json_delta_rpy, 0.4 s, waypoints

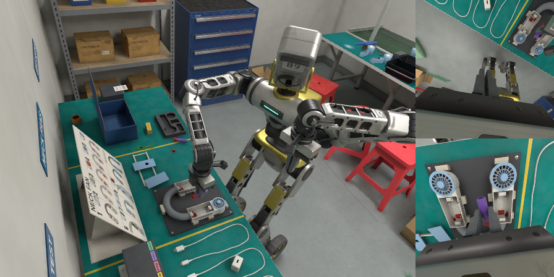R 480 19 78, -1 0 -100, 14 99 0, 17. L 328 259 332, 0 0 -100, 0 -100 0, 4. Base. Camera 980 554 983, -53 -55 -65, -76 64 8

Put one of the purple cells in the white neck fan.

{"right": {"position": {"x": 24.6, "y": 41.5, "z": -15.7}, "rotation": {"roll": 0.5, "pitch": -0.6, "yaw": -6.5}, "grip": 0.08}, "left": {"position": {"x": -0.1, "y": 0.1, "z": 0.0}, "rotation": {"roll": -0.1, "pitch": 0.0, "yaw": 0.0}, "grip": 0.06}}
